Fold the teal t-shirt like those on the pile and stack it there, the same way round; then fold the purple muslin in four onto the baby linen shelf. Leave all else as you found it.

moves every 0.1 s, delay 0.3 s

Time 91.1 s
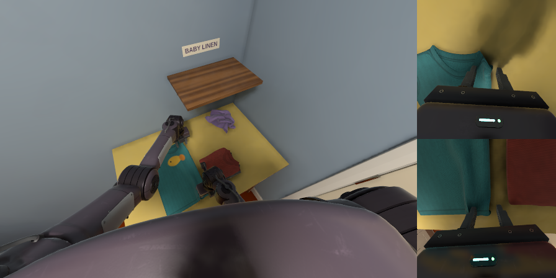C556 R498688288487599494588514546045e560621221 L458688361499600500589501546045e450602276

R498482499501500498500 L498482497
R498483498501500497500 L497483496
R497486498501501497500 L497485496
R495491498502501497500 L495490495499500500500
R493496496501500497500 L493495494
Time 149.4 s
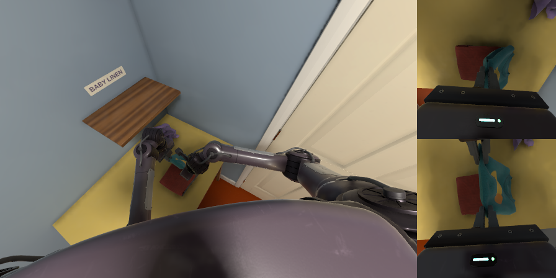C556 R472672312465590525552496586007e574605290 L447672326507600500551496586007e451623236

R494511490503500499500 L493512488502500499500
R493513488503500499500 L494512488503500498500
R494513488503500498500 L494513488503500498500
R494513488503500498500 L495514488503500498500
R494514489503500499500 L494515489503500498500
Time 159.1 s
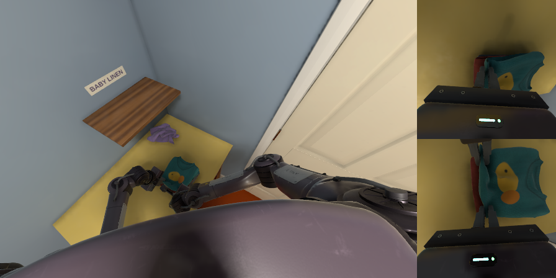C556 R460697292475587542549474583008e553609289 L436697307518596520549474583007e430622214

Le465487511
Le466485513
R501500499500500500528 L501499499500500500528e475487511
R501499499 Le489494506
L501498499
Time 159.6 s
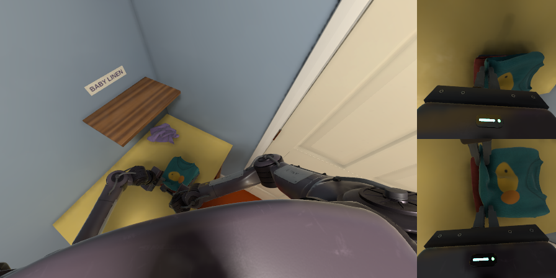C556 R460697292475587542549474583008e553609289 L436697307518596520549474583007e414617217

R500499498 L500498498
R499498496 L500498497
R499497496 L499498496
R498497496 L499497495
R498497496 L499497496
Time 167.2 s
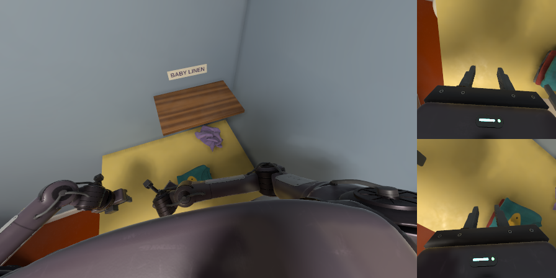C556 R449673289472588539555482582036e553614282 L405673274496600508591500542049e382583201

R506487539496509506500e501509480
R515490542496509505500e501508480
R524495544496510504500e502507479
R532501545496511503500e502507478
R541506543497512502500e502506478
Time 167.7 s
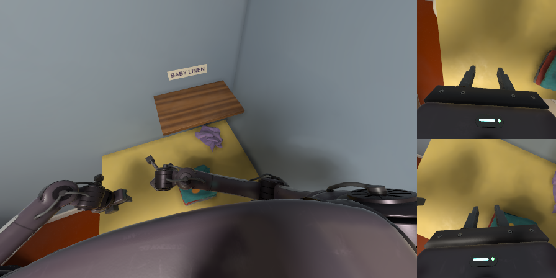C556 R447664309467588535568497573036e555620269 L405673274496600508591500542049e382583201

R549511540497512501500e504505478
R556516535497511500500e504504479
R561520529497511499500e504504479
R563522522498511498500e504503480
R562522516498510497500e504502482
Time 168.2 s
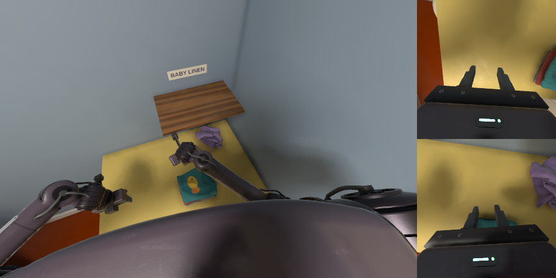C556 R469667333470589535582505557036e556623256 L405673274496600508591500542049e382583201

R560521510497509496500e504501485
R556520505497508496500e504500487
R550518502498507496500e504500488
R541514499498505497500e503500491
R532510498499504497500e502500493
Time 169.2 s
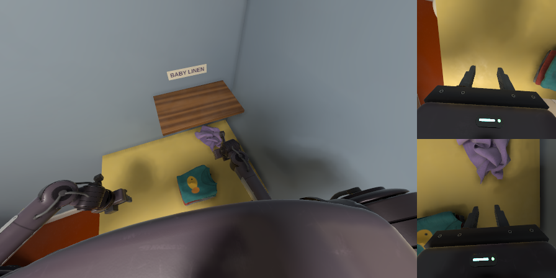C556 R519686342488594532594500534036e559624241 L404673274496600508591500542049e382583201

R499502504500500500504
R497504509500500500510
R495506512
R495507513501500500517
R494508515
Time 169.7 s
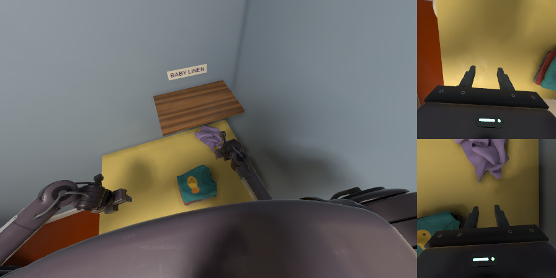C556 R519687344488594532594500534036e558624243 L404673274496600508591500542049e382583201

R494508516500500500512
R493508516
R493508515500500500506
R494507515
R496507514501500500504
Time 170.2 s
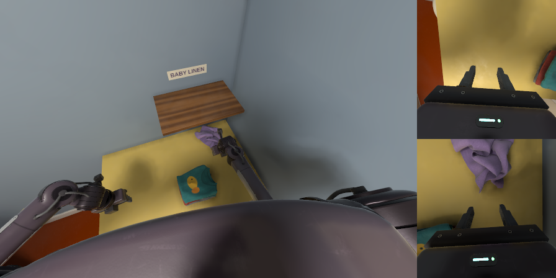C556 R515691352489594532594500534060e555624253 L404673274496600508591500542049e382583201

R496506512
R497504508
R498501505
hold
R501499499
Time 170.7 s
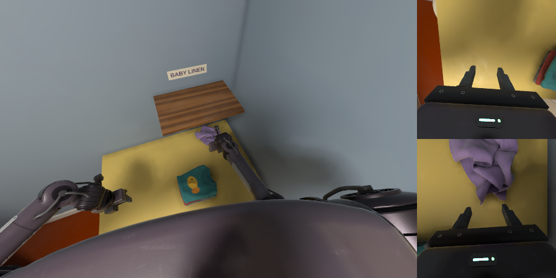C556 R512695359489594533594499534070e552622260 L404673274496600508591500542049e382583200

hold
R501500499500500501493
R500501499
R498502499500500500484
R497503500501500500500
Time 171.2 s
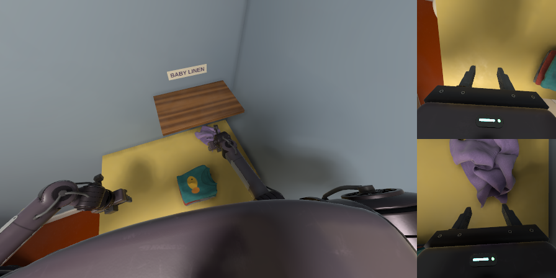C556 R511696361489594533594499534070e551622261 L404673274496600508591500542049e382583200

R496503501501500501488
R496505500501500501500
R497505500501500501492
R498506501
R498507502501500500500
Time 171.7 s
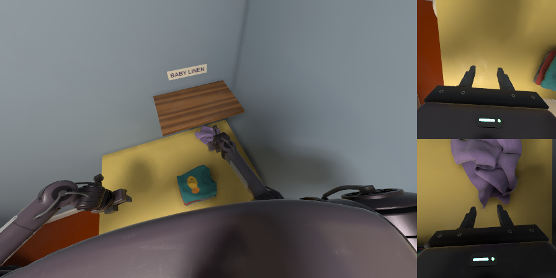C556 R509698361488593534594500534042e550622262 L404673274496600508591500542049e382583200

R498508502
R499509501
R499509501
R499509501
R500508502
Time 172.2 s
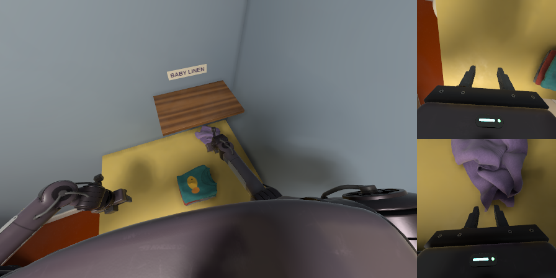C556 R508702362488593535594500534034e549621265 L404673274496600508591500542049e382583200

R500508501
R500507501
R500506501
R501504500
hold
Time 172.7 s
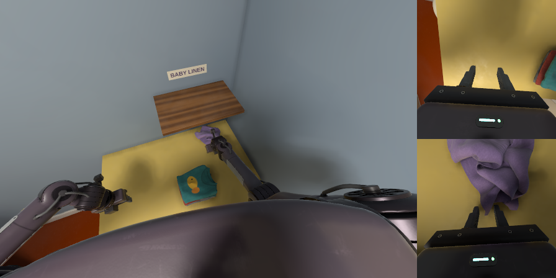C556 R507707363487593535594500534034e547620268 L404673274496600508591500542049e382583200

hold
hold
R502499499500500501482
hold
hold
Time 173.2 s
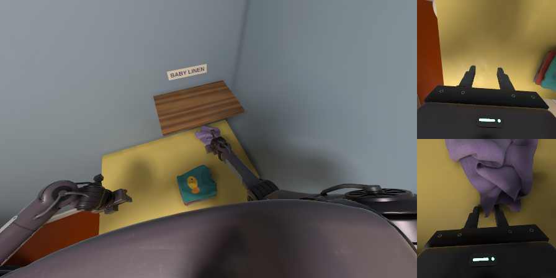C556 R507709364487593535594500534034e547619269 L404673274496600508591500542049e382583200

hold
R500499499
hold
hold
hold
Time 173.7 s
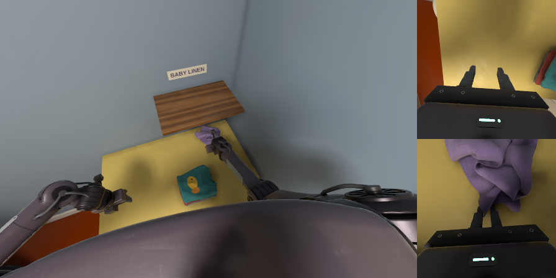C556 R507709364487593535594501534016e547619269 L404673274496600508591500542049e382583200

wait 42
R501499499501500500492
R501499499501500500492
R502499499500500500492
hold
R501499500500500500495
hold
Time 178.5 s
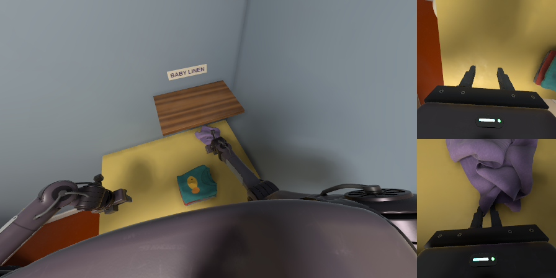C556 R507709364487593535594500534011e547619269 L404673274496600508591500542049e382583200

R501500499500500500495
hold
R501499499
hold
hold
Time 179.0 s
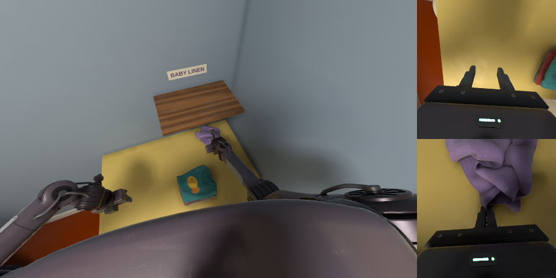C556 R507709364487593535594500534002e547619269 L404673274496600508591500542049e382583200

hold
R503495496
R506490493501500500500
R508487491
R508485491502500501500
R509483491
R510482490502500501500
R510480490
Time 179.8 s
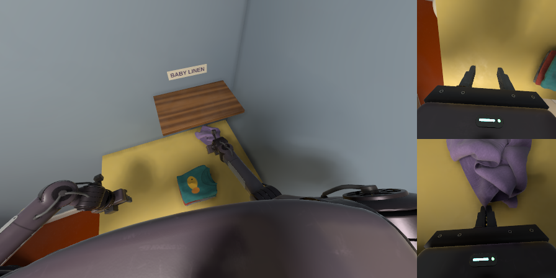C556 R509705361487592536594500534002e549621264 L405673274496600508591500542049e382583200

R511479489502499500500
R512477489502499500500
R513475489502499500500
R514472488503498500500
R516470488503498500500
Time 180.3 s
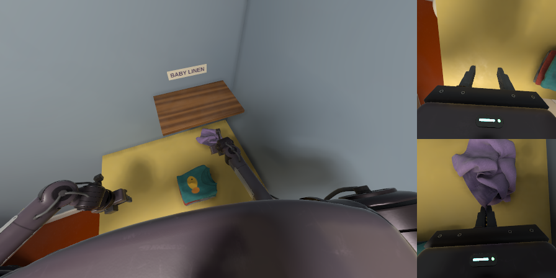C556 R514694356486591540594500535002e556624251 L404673274496600508591500542049e382583200

R517469488503498500500
R516468489503497500500
R515468490503497500500
R513468491503498500500
R510468492503498500500
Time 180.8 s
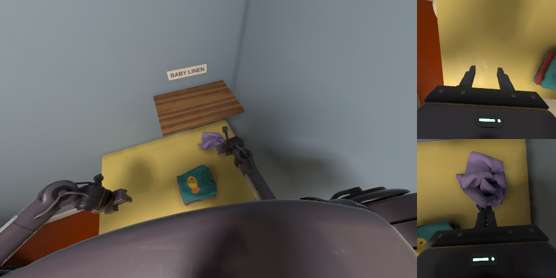C556 R522678350484588544593498538002e561624239 L404673274496600508591500542049e382583201

R508469493504497500500
R507470494504497500500
R506471495504498500500
R506472496504499500500
R505474496504498500500
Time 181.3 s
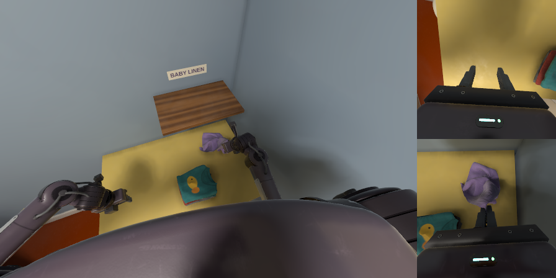C556 R528660346482585549590495542002e559623231 L404673274496600508591500542049e382583201

R505475496504498500500
R504476497503498500500
R503478498503499500500
R502479498503499500500
R502482498503498500500
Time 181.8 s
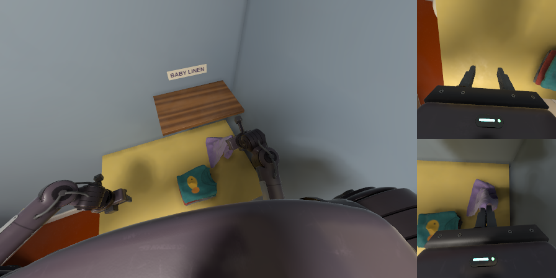C556 R530645344481582554589491545002e553623228 L404673274496600508591500542049e382583201

R502484499
R502490500501500500500
hold
R501500499
hold
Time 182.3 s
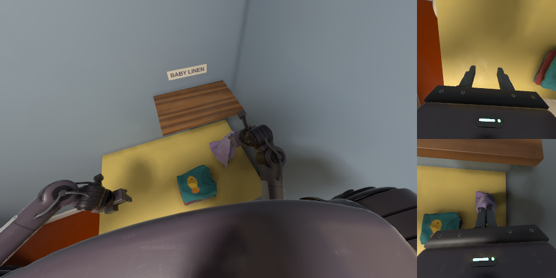C556 R530635343479579558588489546002e546622228 L404673274496600508591500542049e382583201

hold
hold
hold
hold
hold
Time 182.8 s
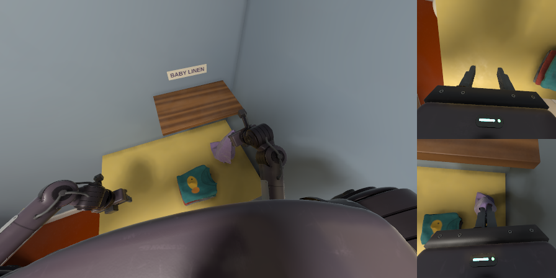C556 R530635343479579558588489546002e547622228 L404673274496600508591500542049e382583201

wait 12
R501499501 B498500500
R501499503 B496500500
R500500504 B494500500
R500499505 B493500500
R500499508 B491500500
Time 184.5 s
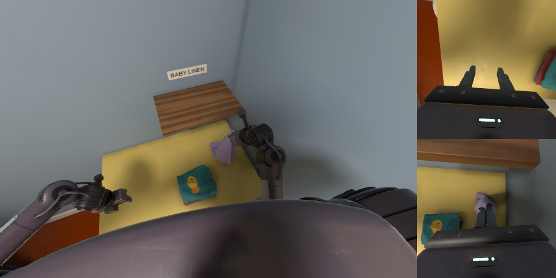C556 R530635344479579558588489546002e547622228 L404673274496600508591500542049e382583200

R500499510 B489500500
R499500511 B488500500
R499499512 B487500500
R499499513 B486500500
R499499513 B485500500
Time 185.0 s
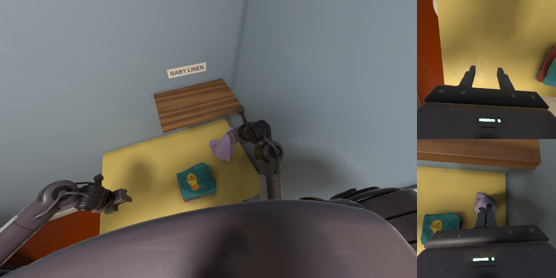C556 R529635348479579558588489546002e547623233 L404673274496600508591500542049e382583200

R499499514 B484500500
R499500514 B484500500
R499499514 B484500500
R499499514 B485500500
R498499514 B485500500
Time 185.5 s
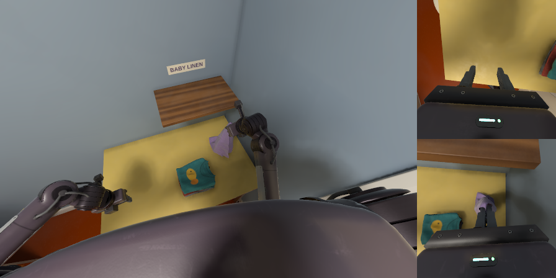C556 R528635357479579558588489546002e548624242 L404673274496600508591500542049e382583200

R498500513 B486500500
R499499512 B487500500
R499499510 B488500500
R500500509 B489500500
R500499508 B491500500
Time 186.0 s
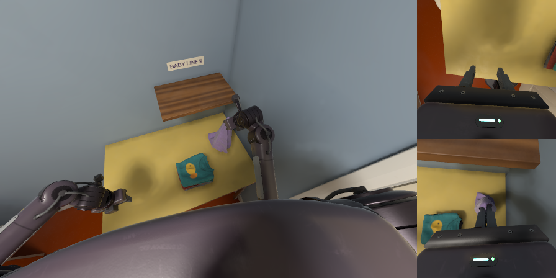C556 R526635364480579558588489546002e549624250 L404673274496600508591500542049e382583201

R500499506 B493500500
R500499505 B495500500
R501500503 B497500500
hold
hold
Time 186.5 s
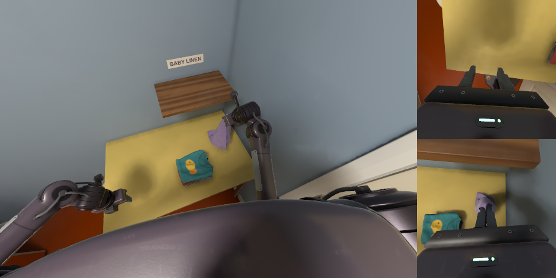C556 R525635370479579558588489546002e549623255 L404673274496600508591500542049e382583201

hold
hold
hold
hold
Re505500504
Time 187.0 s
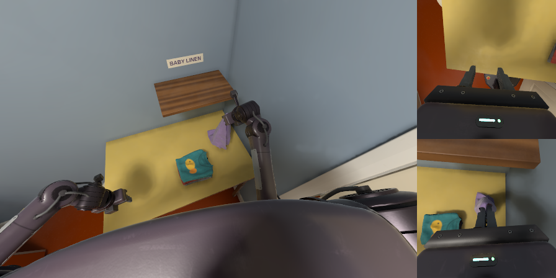C556 R525635370479579558588489546002e549623255 L404673274496600508591500542049e382583200

Re511500507
Re514499510
Re515498511
Re516497511
Re518497512
Re519496513
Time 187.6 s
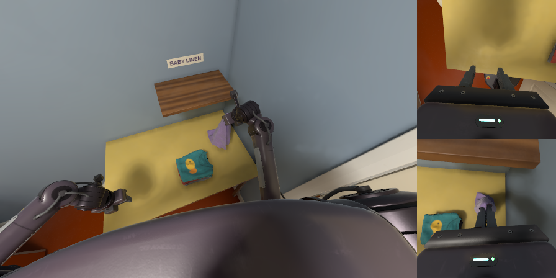C556 R525635370480579558588489546002e555623258 L404673274496600508591500542049e382583200

Re521495514
Re523493515
Re525491515
Re527489516
Re529487517
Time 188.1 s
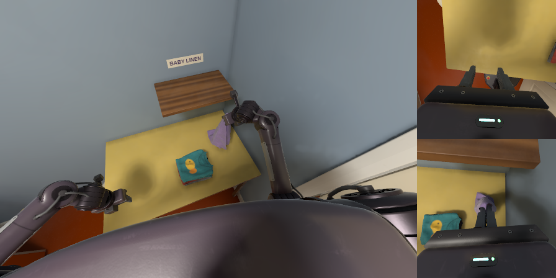C556 R525635370480579558588489546002e567621265 L404673274496600508591500542049e382583200

Re530484517
Re529481517
R501499499e529479517
Re527477517
R501499499500500500500
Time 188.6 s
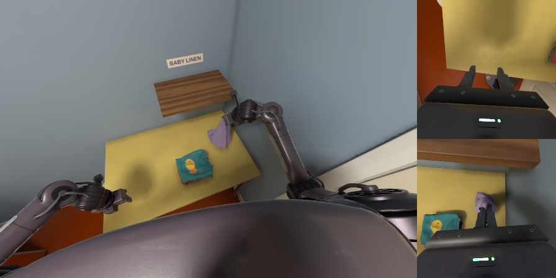C556 R525635370480579558588489546002e583613273 L404673274496600508591500542049e382582200

hold
hold
hold
hold
hold
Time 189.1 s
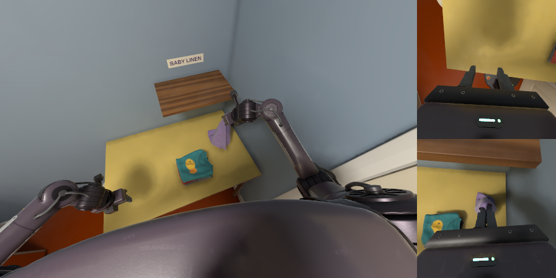C556 R525635370480579557588489546002e586611275 L404673274496600508591500542049e382583200

hold
hold
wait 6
R503500499 B500501500
R504500500 B500503500
R504499500 B500504500
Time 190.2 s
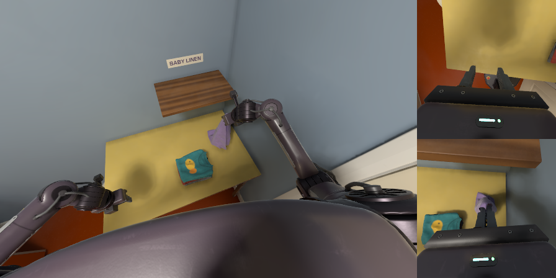C556 R525635370479579557588490546002e586611274 L404673274496600508591500542049e382582200

R505498500 B500504500
R506499500 B500505500
R508499500 B500507500
R509499500 B500508500
R509499500 B500509500
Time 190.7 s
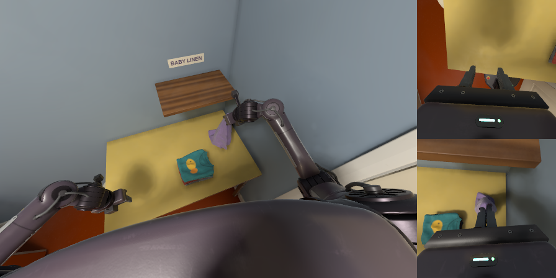C556 R527635370479579558588490546002e587611274 L404673274496600508591500542049e382582200

R510500500 B500510500
R512500501 B500511500
R512499501 B500511500
R513499501 B500512500
R514499501 B500513500
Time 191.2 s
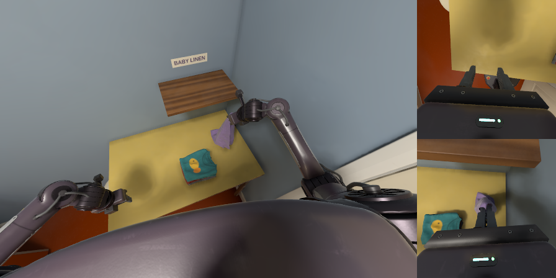C556 R532635371479579557588490546002e589610273 L404673274496600508591500542049e382582200

R514499502 B500514500
R514499502 B500514500
R516499501 B500515500
R516499501 B500516500
R516500502 B500516500
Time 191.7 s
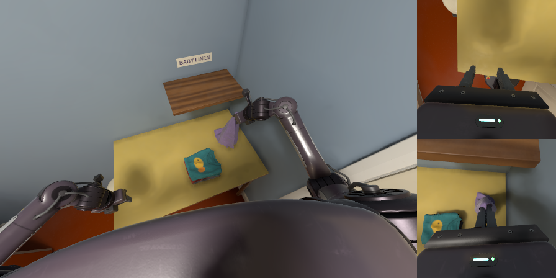C556 R539635372479579557588490546002e592609272 L404672274496600508591500542049e382582200

R516499502 B500516500
R517499502 B500516500
R517499502 B500517500
R518499502 B500517500
R517499502 B500517500
